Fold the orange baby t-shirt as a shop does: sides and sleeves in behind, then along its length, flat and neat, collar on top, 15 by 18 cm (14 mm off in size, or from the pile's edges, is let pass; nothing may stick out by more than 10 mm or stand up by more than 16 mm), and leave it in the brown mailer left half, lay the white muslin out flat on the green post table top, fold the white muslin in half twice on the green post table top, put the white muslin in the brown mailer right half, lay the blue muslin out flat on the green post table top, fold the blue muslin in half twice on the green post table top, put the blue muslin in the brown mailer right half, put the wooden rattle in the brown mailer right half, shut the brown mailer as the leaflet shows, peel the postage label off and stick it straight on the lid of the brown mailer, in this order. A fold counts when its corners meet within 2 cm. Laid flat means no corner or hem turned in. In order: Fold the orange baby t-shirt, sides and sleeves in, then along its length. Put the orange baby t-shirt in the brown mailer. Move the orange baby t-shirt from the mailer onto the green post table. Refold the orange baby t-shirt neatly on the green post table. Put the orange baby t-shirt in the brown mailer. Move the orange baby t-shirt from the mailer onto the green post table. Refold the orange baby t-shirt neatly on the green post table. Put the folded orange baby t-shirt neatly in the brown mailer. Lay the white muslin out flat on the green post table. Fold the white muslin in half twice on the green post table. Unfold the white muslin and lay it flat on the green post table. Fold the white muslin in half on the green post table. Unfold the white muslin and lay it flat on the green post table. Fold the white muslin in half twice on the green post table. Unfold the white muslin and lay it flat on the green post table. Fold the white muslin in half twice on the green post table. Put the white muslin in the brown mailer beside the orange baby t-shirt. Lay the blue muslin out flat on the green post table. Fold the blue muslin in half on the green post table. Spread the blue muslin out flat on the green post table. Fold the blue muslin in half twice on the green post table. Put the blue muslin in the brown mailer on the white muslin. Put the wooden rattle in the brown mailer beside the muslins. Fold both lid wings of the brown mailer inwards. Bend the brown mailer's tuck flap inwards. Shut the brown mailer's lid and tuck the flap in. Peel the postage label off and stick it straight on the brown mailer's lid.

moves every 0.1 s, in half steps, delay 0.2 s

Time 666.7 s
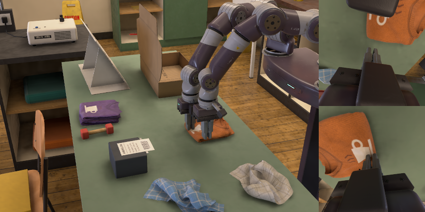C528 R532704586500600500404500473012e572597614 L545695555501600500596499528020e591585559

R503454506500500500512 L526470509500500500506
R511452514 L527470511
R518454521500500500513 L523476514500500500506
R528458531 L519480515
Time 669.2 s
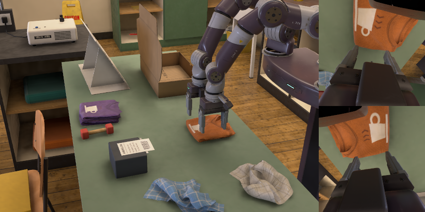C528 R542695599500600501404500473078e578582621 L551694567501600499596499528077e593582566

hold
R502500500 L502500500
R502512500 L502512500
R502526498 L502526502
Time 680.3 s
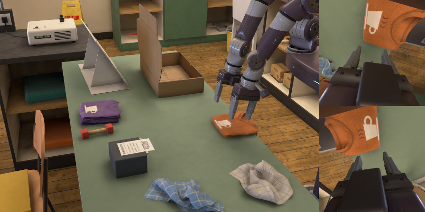C528 R568685607480598494406479474064e614572632 L577685573480598495594520528062e630573574

B499500500
B490500500
B476500499
B464500499
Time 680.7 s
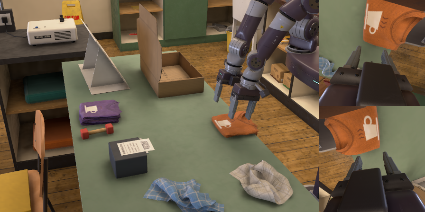C528 R568685607480598494406480474064e615572633 L577685573481598495594520528062e631573575

B460500499
B466500500
B481500500
hold
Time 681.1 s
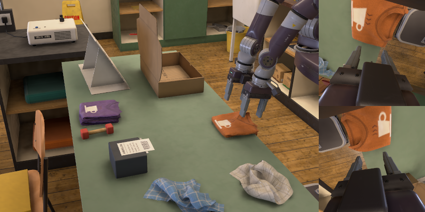C528 R584684612480598494406479474064e631572637 L594684578480598495594521527062e647573579

hold
R494504499
hold
hold
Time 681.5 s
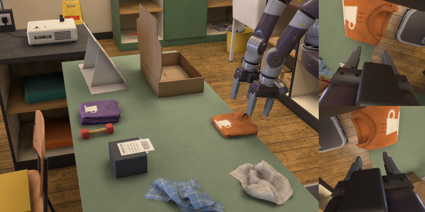C528 R585685612481598494406480474064e632573638 L594685578481598495594520527062e647573580

hold
hold
hold
hold
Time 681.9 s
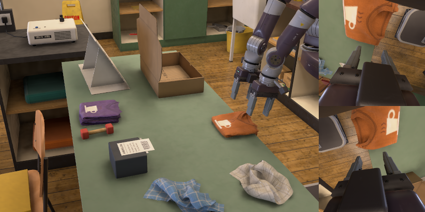C528 R586685612480598494406479474064e632572638 L595684579480598495594520527062e648573580

R504498501500500502504 L504498501500500502505
R509504502499500506500 L509504502497500507500
R512512500498500511508 L511512504496500511509
R518518497495500517500 L516518507495500515500
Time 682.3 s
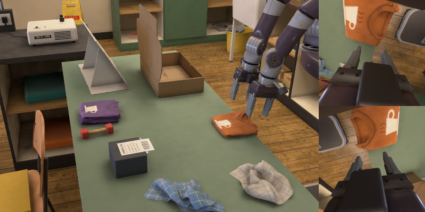C528 R586685612479598494406478474068e632573638 L595685579479598494594521527067e648573580

R524522496494500522508 L522522510494500522508
R530524496492500524500 L527526513494500523500
R530526498493500526505 L527526513492500524506
R521526502494500523500 L522526506492500522500
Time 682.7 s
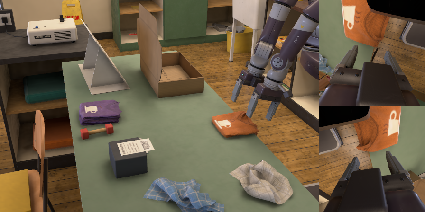C528 R590690611466594491410465475081e643580641 L598690580467594491590535526081e658580582

R511524504495500519500e536542518 L514526501494500520500e547548501
R507524507497502517500e505516495 L509526496495498515500e509522506
R507528503495500519504e497514484 L506528499493498518503e492516512
R504532497492500524500e489524476 L506534501492500524500e483526516
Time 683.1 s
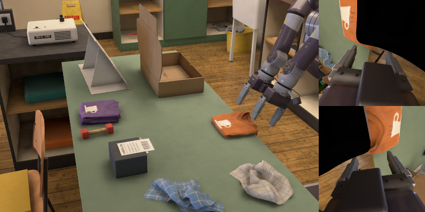C528 R594695612451586487417450477086e652590645 L602695582452587485583550524087e669590583

R506536497489500527500e482534467 L505536505493502528500e473534519
R506536497491498526500e482542467 L505536505495502527500e470540522
R504532497492498522504 L505532503496500523504
R504526501493500518500 L504526501495500519500
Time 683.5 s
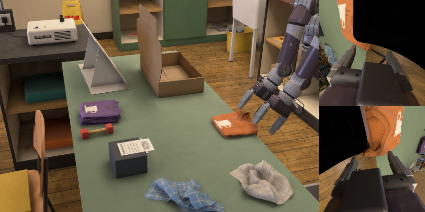C528 R595703611437576483427435480090e649597638 L603703582438576481573565521090e664597587

R504514501496500513500 L504516501496500513500
R502506502 L504506499497500507500
R502500502498500502500
R502500502 L502500500
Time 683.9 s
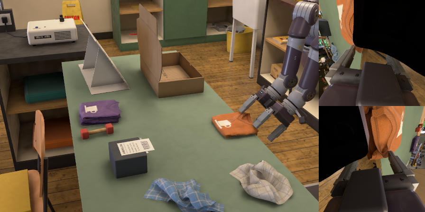C528 R595708611429568480435426482094e649603636 L603708583429568480565574519094e662603589

hold
hold
R498498498e490498492 L498498498
R491498498500500500497e488498490 L491496498500500500497e487496498
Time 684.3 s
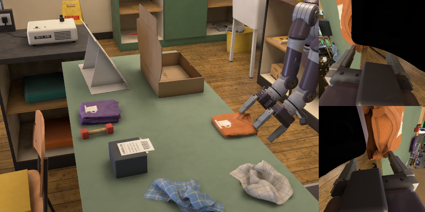C528 R595709611429567480435426483094e648603636 L603709583429567479564574519094e662604589

R485498497e489500494 L485498495e481496497
R483498495e487500494 L482500493500500500496e483500495
R481498495e482500493 L478498492e480500494
R478496494500500500495e485500495 L476496492e482498493
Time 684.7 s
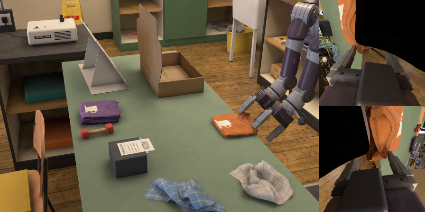C528 R593709611429567480435426482091e645603634 L600709582429567479565574519088e659603589

R478496494e487502498 L478496492e488500492
R483496495500500500476e490500500 L480494494500500500474e493498493
R485488495502500500500e496498501 L485488497502500498500e493490493
R491484498501500496490 L491484498501500496481
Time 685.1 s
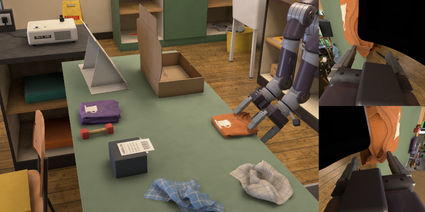C528 R588708609429567480435426482071e642603634 L595708580429567480565574519074e656603587

R502488502501500494490 L502486500503500493500
R511494504502500491490 L511494504502500491494
R511502502503500493490 L511504504501500494500
R504510501501500496490 L504508501501500496500
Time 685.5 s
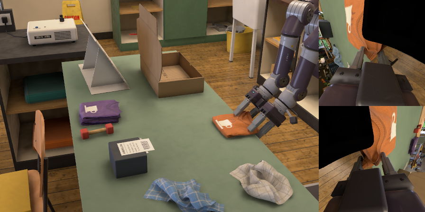C528 R586706609431570481432429482052e642600635 L594706579432571481568571520037e655600587

R502508500500500498496 L502508500
R502500500500500500500
hold
hold
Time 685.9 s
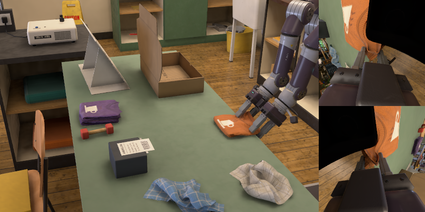C528 R587708609433572481431431481038e642600634 L595707580434572481569569520038e655600586

L502502500
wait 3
R502498502502500498493 L504500501500500498494
R504498501501500496490 L506498501501500496490
R507498503501500496494 L509500502501500494500
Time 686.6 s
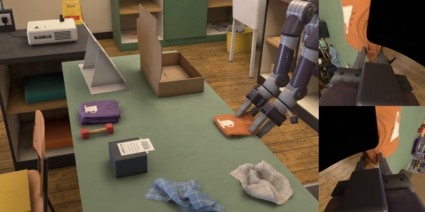C528 R587707609433572481430431481032e642600634 L595706580433572481569569521032e655600587

R507496503501500496490 L506500501501500494490
R505498503501500496500 L504498501501500496490
R502500502502500498493 L504502499499500496494
R498498500 L502500498
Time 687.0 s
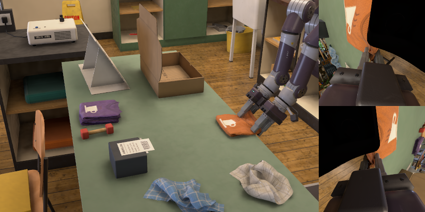C528 R588706609435574482429433481020e642598635 L595705580435574482571567521019e655598586

R498500500 L502500498
hold
hold
R498498500500500498493 L498500498500500498493
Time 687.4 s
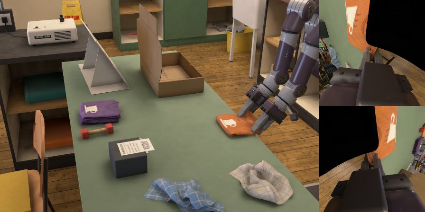C528 R588705609435574482429433480015e642598635 L595705580436574482571567521014e655597586

R494496499500500498493 L495500497500500498493
R496500501502500500494 L500504498500500498495
R498500500502500500494 L500504498500500498495
R500502500500500498495 L502504498
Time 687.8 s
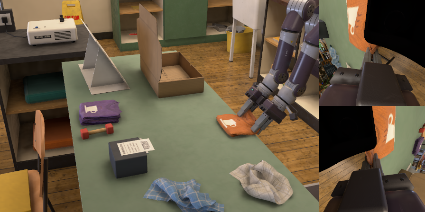C528 R587705609435574482429433480011e642597635 L594704580435574482571567521008e655597586

hold
hold
hold
hold
R498490500 L498492498
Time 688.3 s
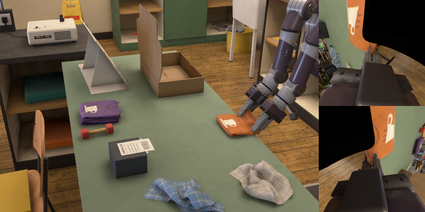C528 R587705609436574481428433481011e642597635 L594704580436574482571567521008e655597586

R496476499 L496478499
R494464499 L495464497
R494452499 L496452499
R500442498 L498442500
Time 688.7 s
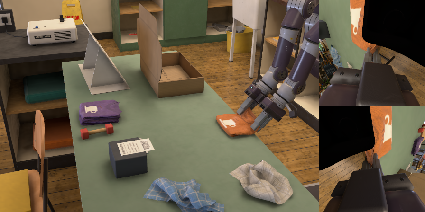C528 R586700609436575482428434480010e643593637 L593700579436575482572566521007e656593585

R502436500 L500436500
R502434502 L502434500
R502434502 L502434502
R504436501 L505434503
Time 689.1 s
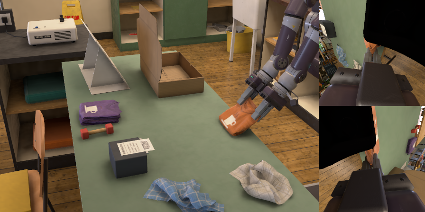C528 R586686609436575481428433481010e647582640 L593686579436575482572566521007e661582584

R507436503 L507436503
R513438504 L511438504
R519438505502500502500 L517438505
R526438507 L523438506
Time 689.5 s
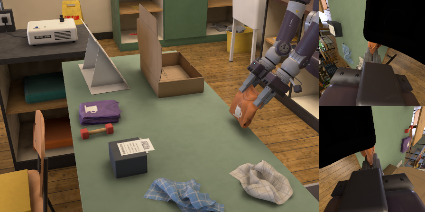C528 R587672609436575481428433481010e652571644 L595672580436575482572566521007e668571583

R528440507 L526440507
R526446507 L526444507
R524452508 L524450508
R519462505 L517462505
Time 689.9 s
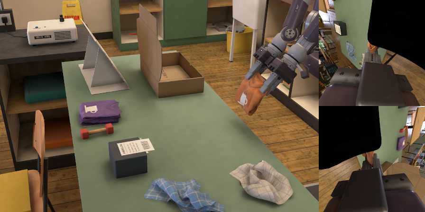C528 R593659611436574482428433480010e659560649 L601659581436575482572566521007e676560583

R513472504 L511472504
R506484501 L506484501
L502494500
hold
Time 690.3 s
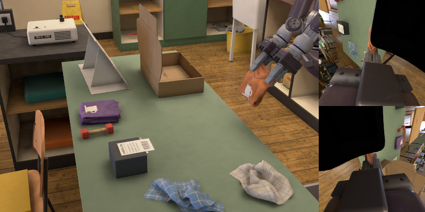C528 R596653612436574482428433480010e663555652 L603653582436575482572566520007e681555582

hold
hold
hold
hold
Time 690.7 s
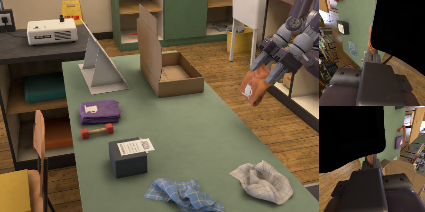C528 R596653612436574482428433480010e663555652 L603653582436575482572566521007e681555582

hold
hold
hold
hold
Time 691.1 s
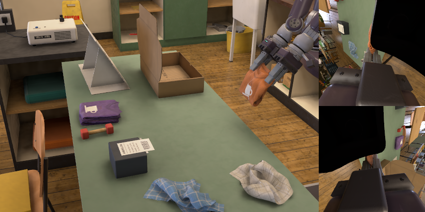C528 R596653612436574482428433480010e663555652 L603653582436575482572566521007e681555582

hold
hold
hold
B500499500
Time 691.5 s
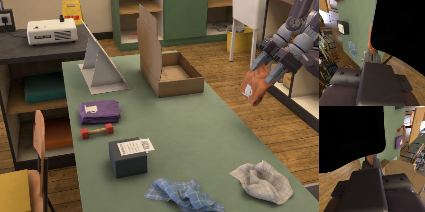C528 R596653612436574482428433480010e663555652 L603653582436575482572566521007e681555582

B503493500
R500498502 B506486500
B509478500
B512470500
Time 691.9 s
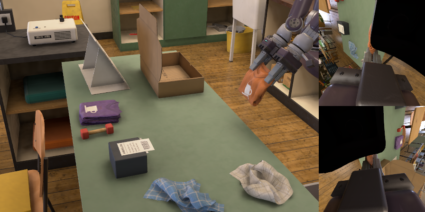C528 R595653613435574482428433480010e661555655 L602653584436575482572566521007e679555585

B515463500
B518457500
B520451499
B522447499
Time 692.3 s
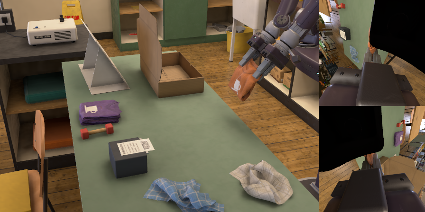C528 R584653628436574482428433480010e650555668 L591653598436575482572566521007e668555598

B524443500
B525440500
B526437500
B527436500
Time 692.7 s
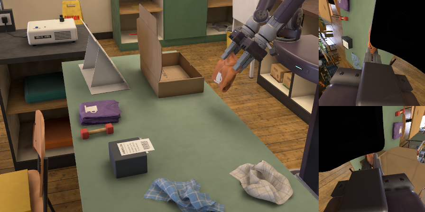C528 R567653649436574482428433480010e634555690 L574653620436575482572566521007e651555620

B526437500
B525438499
B525440499
B524443500
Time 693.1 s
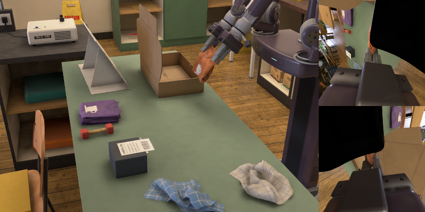C528 R548653674436575482428433480010e615555714 L555653644436575482572566520007e633555644

B522447500
B520452500
B518457500
B515463500
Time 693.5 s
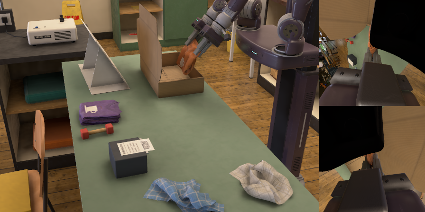C528 R532653695436575482428433480010e599555734 L539653665436575482572566520007e617555664

B512470500
B509478500
B506486500
hold
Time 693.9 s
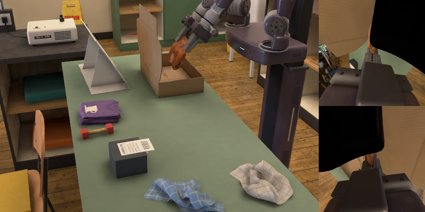C528 R523653706436575482428433480010e590555746 L530653677436575482572566520007e608555676

hold
hold
hold
hold
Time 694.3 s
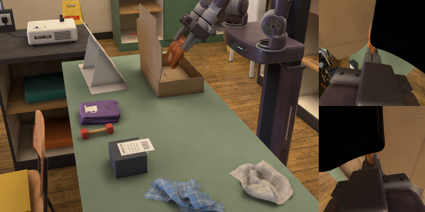C528 R522653707436574482428433480010e589555747 L529653677436575482572566521007e607555677

hold
hold
hold
R495506497 L495506497
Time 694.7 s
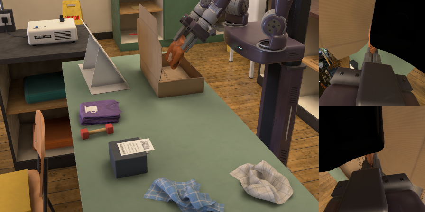C528 R522653707436574482428433480010e589555747 L529653677436575482572566520007e607555677

R487514494 L487514494
R476520492 L478520492e470514502
R470524489498500502500e488510492 L472524491500500502500e464518503
R468530490 L467530488
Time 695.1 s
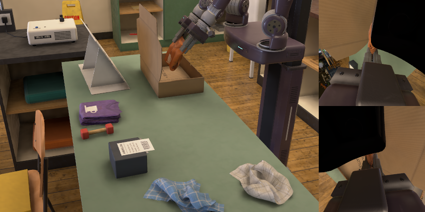C528 R519656706436575482428433480010e586558745 L526656676436575482572566520007e603557678

R467532488 L467532488498500502500
R470534489 L471534489
R474538491498500502500 L478538492
R480542494499500504500 L482542493501500504500
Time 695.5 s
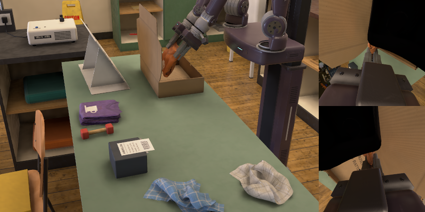C528 R511664703435574482429433481010e579565741 L519663673436574481572567520007e594564678

R485544495 L485544495
R487546496 L487546496
R491548498498498502500 L494548499499500504500
R502548500499498504500e483538485 L504548501e491526504
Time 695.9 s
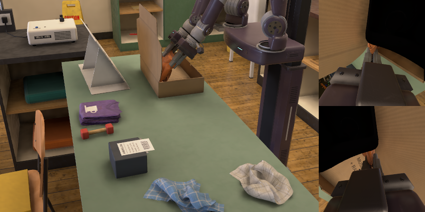C528 R507674702434573482429432481010e574574737 L514674672435574481571568520007e588573678

R515546503499500504500 L515544505499500504500
R523540506499500504500 L522538506
R526530507 L526532507
R524522508 L525524505
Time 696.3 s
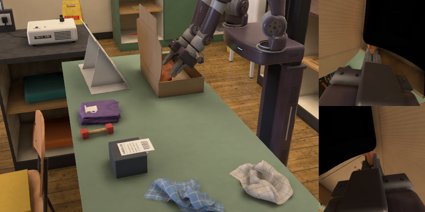C528 R509685702432571481431430481010e572582734 L516684673433572481569570520007e585581679

R520516506 L519516505
R511508502 L511508504
R504502501
hold
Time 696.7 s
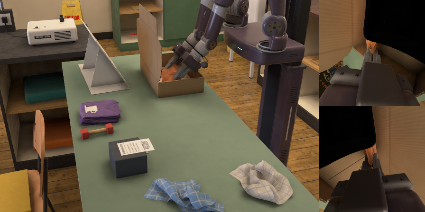C528 R512689703432571481432429481010e573585734 L520688674433572481569570520007e586584680

hold
R502498502500500500516 L502498500500500500519
hold
hold
hold
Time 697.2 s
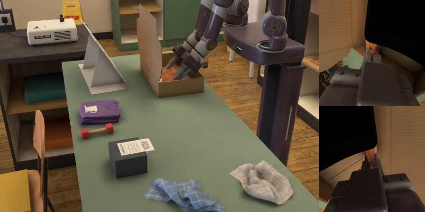C528 R512689704432571481431430481026e573585734 L520688674433572481569570520026e586584680

hold
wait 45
R502496500
R504496499 L504496501
R506496501500500500504 L506496501500500502504
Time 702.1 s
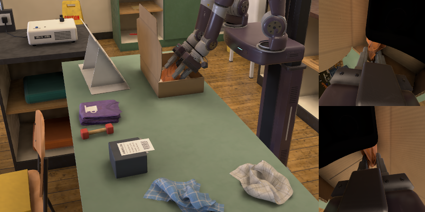C528 R512689704432571481431430481026e573584734 L520688674433572481569570520026e586584680

R509496502 L510494500
R517494505500500502505 L517492503498500500506
R530490507e508496499 L528490509e527492503
R536488509500500500500e517484505 L537488511500500500500e529486503
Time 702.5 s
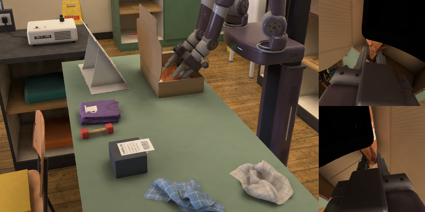C528 R514688704432571481431430481035e574584734 L521687674432571481568570520036e587583680

R536486509500500498500e522484510 L536486509e525484503
R534488510 L532488508502500498500
R532488510502500498500 L530488511501500496500
R530484509501500496500 L530484509
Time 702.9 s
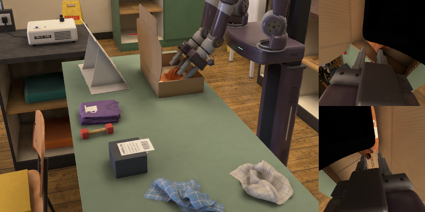C528 R521685706432571481431430481035e579580735 L529685676433571481569570520036e593580681

R530480507501500496500 L530480509501500496500
R528476507503500493500 L528476509501500494500
R524474508503500493500 L524472508501500494500
R517472505502500491500 L515472505502500491500
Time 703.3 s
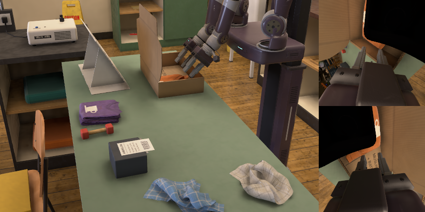C528 R528682708434573482429432481035e583574738 L535681678435574481571568520036e598574681

R509472502504500487500 L507472503504500487500
R502474502505500485500 L502472500505500483500
R498474500505500485500 L500474500505498483500
R498478498503500485500 L498478500503498485500
